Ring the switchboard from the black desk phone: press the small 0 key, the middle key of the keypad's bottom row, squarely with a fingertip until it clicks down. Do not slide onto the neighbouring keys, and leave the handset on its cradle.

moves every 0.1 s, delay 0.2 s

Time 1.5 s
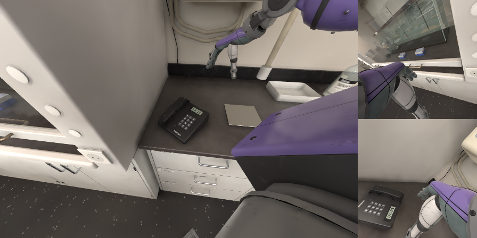C544 R539547362500600500438500579096t515488623i521606624m504606625r487607622e602497287 L392540253500600500561500421096t515512623i521394624m504394625r487393622e390528169

hold
Rt507504501i500503499m500501500
Rt537527501i501509496m500509499r500504499
Rt558557487i503525486m500522495r499513495
Rt550582467i505530479m500539482r497528485
Rt510588453i505530475m500535479r496531480
Rt486561464i503516485r496521484
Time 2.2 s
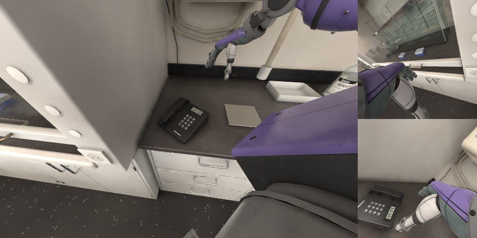C544 R539547362500600500438500579082t565525619i523621617m504622623r487615619e602497287 L392540253500600500561500421096t515512623i521394624m504394625r487393622e390528169

Rt480531482i501505495
Rt489509496i499498502m501500501r499502498
Rt495495505i493473521m500479514r500489509
Rt492480512i490441528m500425517r503447521
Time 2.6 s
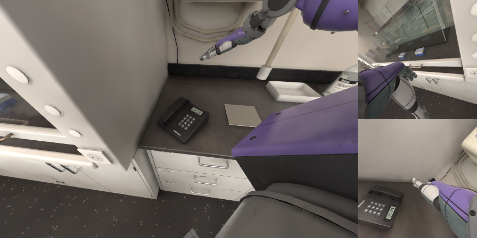C544 R539547362500600500438500579031t562600576i526641600m504651604r483642601e603497287 L392540253500600500561500421096t515512623i521394624m504394625r487393622e390528169

Rt482465511i492420520m501400482r506409497
Rt471457501i497438506m502421455r507415458
Rt472463493m502466456r504453448
Rt482477493r502489467
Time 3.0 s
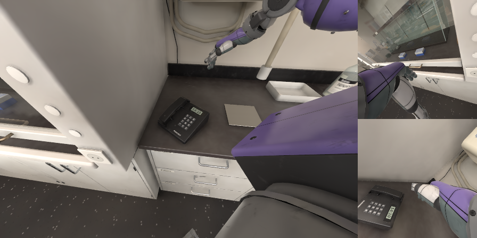C544 R539547362500600500438500579000t546576589i516572629m505560608r487566613e603497287 L392540253500600500561500421096t515512623i521394624m504394625r487393622e390528169

Rt490489496i500497499m501499494
Rt496495498i500495499m500500498r500500496
R495503497501499500500t497497499r500500498
R488508492502497501500i501496499
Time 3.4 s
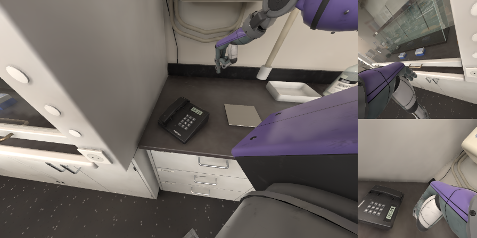C544 R539547362500600500438500579000t523546581i517553626m506543575r490540568e603497287 L392540253500600500561500421096t515512623i521394624m504394625r487393622e390528169

R479515487504495501500
R471521483506494501500
R468526481506493502500
R467529480506492502500
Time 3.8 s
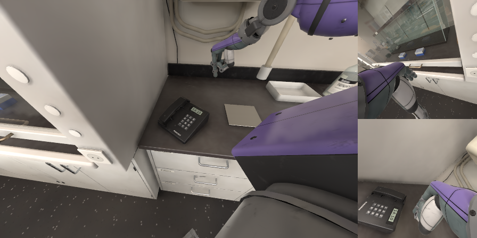C544 R530553357499600506433495574000t521544581i517548625m506544575r490540566e602496287 L392540253500600500561500421096t515512623i521394624m504394625r487393622e390528169

R468530481506492502500
R469531481506492502500
R471534482506491502500
R474535485507492502500
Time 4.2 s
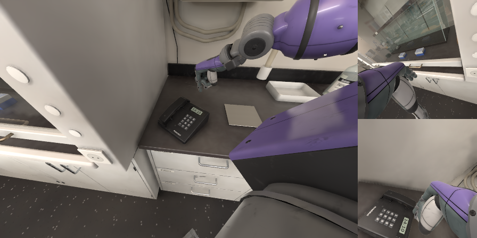C544 R517565350496599514426487566000t521544581i517548625m506544575r490540566e600499294 L392540252500600500561500421096t515512623i521394624m504394625r487393622e390528169

R476538487507492502500
R480540491507492502500
R486542495507492502500
R493539499506493502500
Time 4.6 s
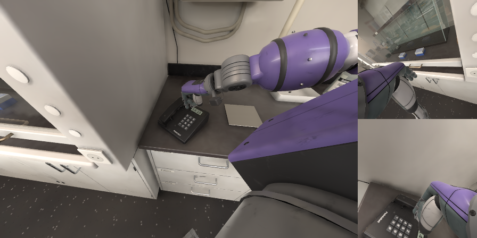C544 R505583344490597524418478553000t521544581i517548625m506544575r490540566e600519304 L392540253500600500561500421096t515512623i521394624m504394625r487393622e390528169

R499532500505494501500
R502522502
R502512501502498500500
R501504501
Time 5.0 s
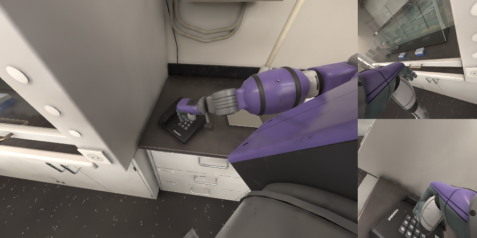C544 R503597344486595529415473545000t521544581i517548625m506544575r490540566e599527307 L392540252500600500561500421096t515512623i521394624m504394625r487393622e390528169

hold
hold
hold
R500501500
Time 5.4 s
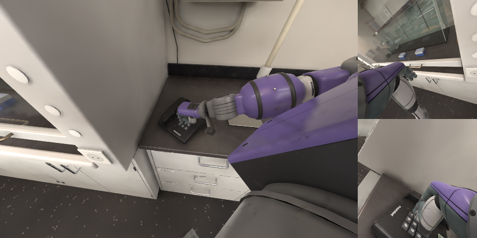C544 R503598344485594530414473544000t521544581i517548625m506544575r490540566e599528307 L392540253500600500561500421096t515512623i521394624m504394625r487393622e390528169

R501503500
R501505501
R501506501
R501506501
R501505501
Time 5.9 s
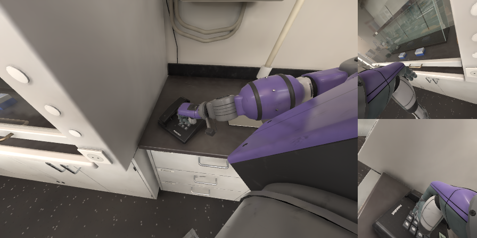C544 R504600344485594530414473544000t521544581i517548625m506544575r490540566e599529307 L392540253500600500561500421096t515512623i521394624m504394625r487393622e390528169

R501505501
R501505501
R501506501
R501505501
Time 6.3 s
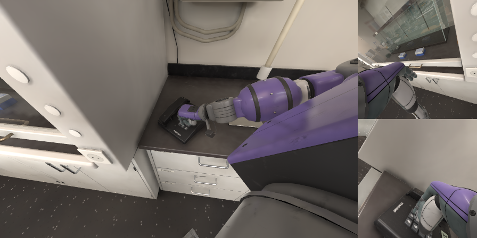C544 R504602345485594530414473544000t521544581i517548625m506544575r490540566e599530307 L392540253500600500561500421096t515512623i521394624m504394625r487393622e390528169

R501505501
R501505501
R501505501
R501504501
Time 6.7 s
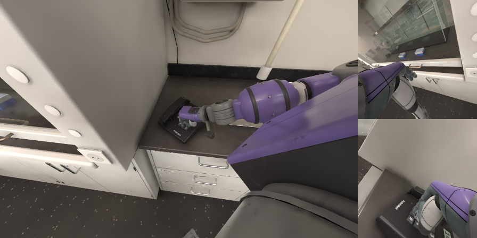C544 R505605345485594530414473544000t521544581i517548625m506544575r490540566e598531308 L392540253500600500561500421096t515512623i521394624m504394625r487393622e390528169

R501503500i500499500
R501503500i500498500
R501504501i500499500
R501504501
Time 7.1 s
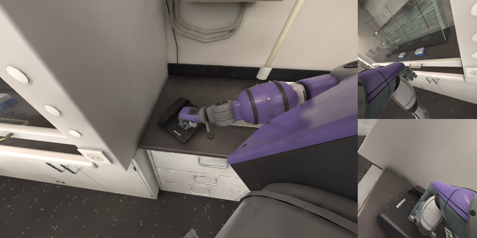C544 R505606345485594530414473544000t521544581i517548625m506544575r490540566e598531308 L392540252500600500561500421096t515512623i521394624m504394625r487393622e390528169

R500500500
Ri500499500
hold
hold
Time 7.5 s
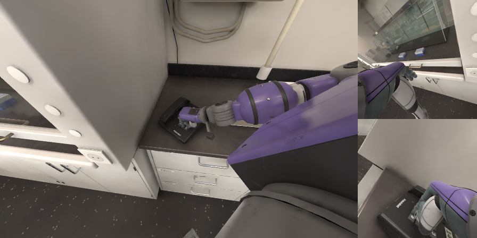C544 R505605345485594530414473544000t521544581i517548625m506544575r490540566e598531308 L392540253500600500561500421096t515512623i521394624m504394625r487393622e390528169

hold
hold
R499490498
R497477496
R494463494i500501500
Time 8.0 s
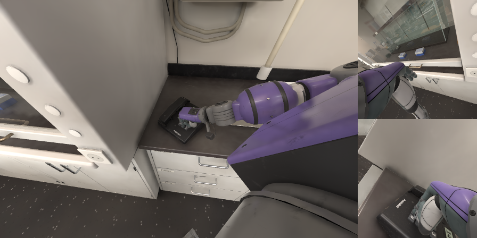C544 R505604345486594530414473544000t521544581i517547624m506544575r490540566e598531307 L392540253500600500561500421096t515512623i521394624m504394625r487393622e390528169

R493454493
R495453495
R497457497i500502501
R499469499i500502501
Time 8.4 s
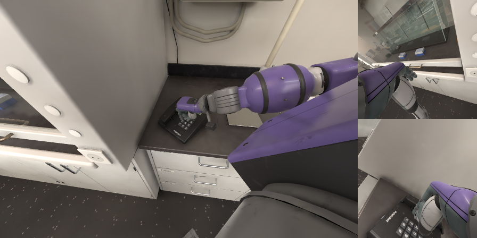C544 R502583342486594530414473544000t521544580i518545624m506544575r490540566e600521305 L391540253500600500561500421096t515512623i521394624m504394625r487393622e390528169

R500482500
R500492500i499501500
R500497500
hold
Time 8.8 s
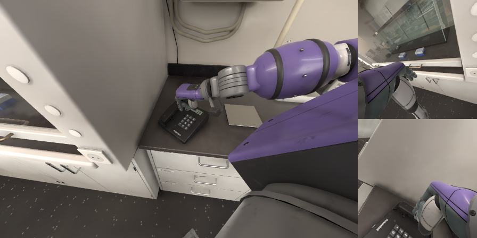C544 R502576342486594530414473544000t521544580i517546624m506544575r490540566e600515302 L392540253500600500561500421096t515512623i521394624m504394625r487393622e390528169

R500500501
hold
Rt500501507i499511503m500500503r500500501
Rt498493528i498529505m499503520r500498513
Rt496469542i501547503m498525542r498511539
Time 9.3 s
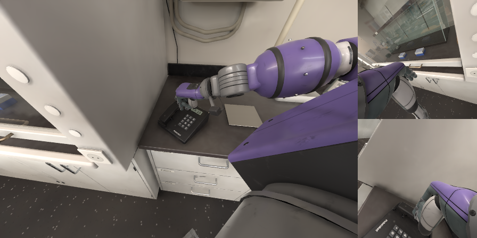C544 R502576342485594530414473544000t521544581i517547624m506543575r490540566e600514302 L392540253500600500561500421096t515512623i521394624m504394625r487393622e390528169

Rt495451535i502548499m498548544r497547553
Rt496452515i502535496m499557528r496564540
Rt499473501i503518496r499548516
Rt500488498i503510497m500520501r501525500
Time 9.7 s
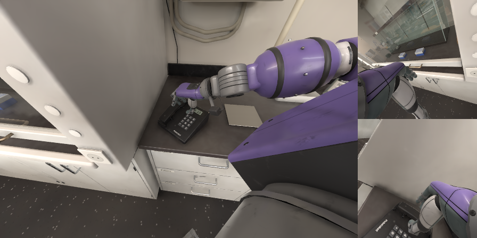C544 R502576342485594530414473544086t515495625i518598626m504595626r487590624e600514302 L391540253500600500561500421096t515512623i521394624m504394625r487393622e390528169

Rt500495499r501511498
hold
hold
hold
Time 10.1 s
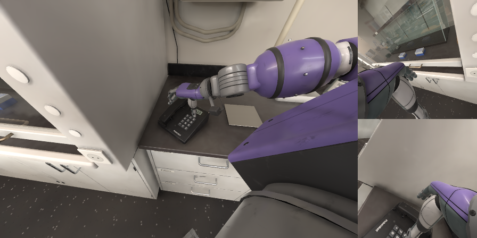C544 R502576342485594530414473544096t515488623i521601626m504606626r487606622e600514302 L392540253500600500561500421096t515512623i521394624m504394625r487393622e390528169

hold
hold
hold
hold
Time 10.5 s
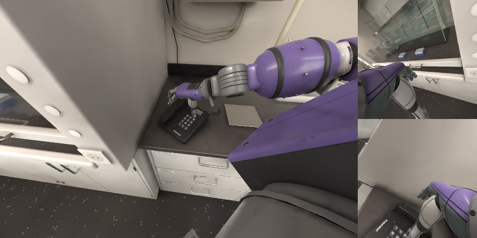C544 R502576342485594530414473544096t515488623i521601626m504606626r487607621e600514302 L392540253500600500561500421096t515512623i521394624m504394625r487393622e390528169

hold
hold
hold
hold
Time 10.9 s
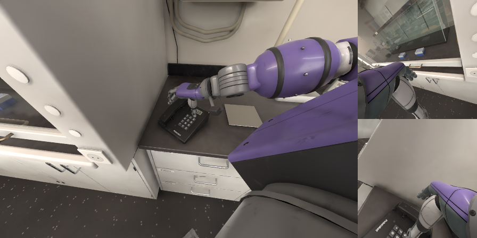C544 R502576342485594530414473544096t515488623i521601626m504606626r487607621e600514302 L392540253500600500561500421096t515512623i521394624m504394625r487393622e390528169

done
